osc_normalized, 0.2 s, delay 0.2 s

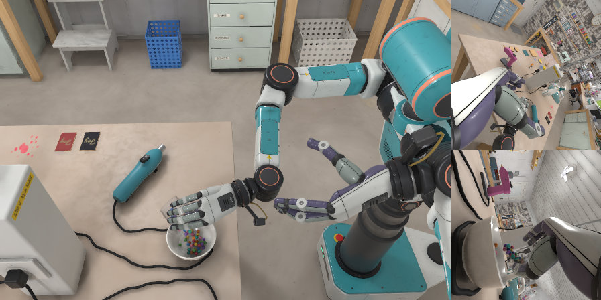R 687 222 953, 89 -7 -46, 36 71 60, 52, tips 16 12 123, 21 79 123, 4 78 123, -12 77 119, -28 73 108. L 470 300 1223, 75 -64 -17, -54 -74 40, 93, tips 15 10 122, 21 -103 119, 4 -105 123, -13 -106 119, -28 -101 98. Camera 597 637 1673, -2 -66 -75, -100 3 0

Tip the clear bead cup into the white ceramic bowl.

[-0.011, 0.009, -0.005, -0.063, -0.064, 0.000, 0.20, 0.000, 0.000, 0.000, 0.000, 0.000, 0.000, 0.000, 0.000, 0.000, 0.000, 0.000, 0.000, 0.000, 0.000, 0.000, 0.000, 0.000, 0.000, 0.000, 0.000, 0.000, -1.00, 0.000, 0.000, 0.000, 0.000, 0.000, 0.000, 0.000, 0.000, 0.000, 0.000, 0.000, 0.000, 0.000, 0.000, 0.000]
